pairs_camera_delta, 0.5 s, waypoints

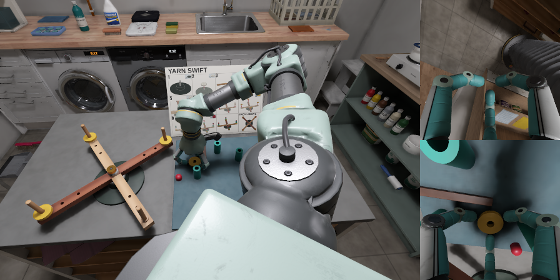R -59 82 771, 0 68 73, -28 70 -65, 53, tips 0 -34 136, 30 17 136, -30 17 136. L -468 364 125, 0 68 73, 47 -65 60, 22, tips 0 19 133, 17 -10 133, -16 -9 133. Base. Head -61 47. Camera 636, 0 -68 -73

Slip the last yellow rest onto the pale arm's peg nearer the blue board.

R: position x=+0 y=+5 z=+5 rotation rx=+0.0 ry=-0.3 rz=-0.3 grip=+1 thumb thumb_x=+0 thumb_y=-1 thumb_z=-1 index index_x=+0 index_y=+0 index_z=+0 middle middle_x=+0 middle_y=+0 middle_z=+0 | L: position x=+0 y=+0 z=-1 rotation rx=+0.0 ry=+0.0 rz=+0.0 grip=+1 thumb thumb_x=+0 thumb_y=+1 thumb_z=+0 index index_x=+0 index_y=+0 index_z=+0 middle middle_x=+0 middle_y=-1 middle_z=+0 | base forward=+0 left=+0 turn_left=+0.0
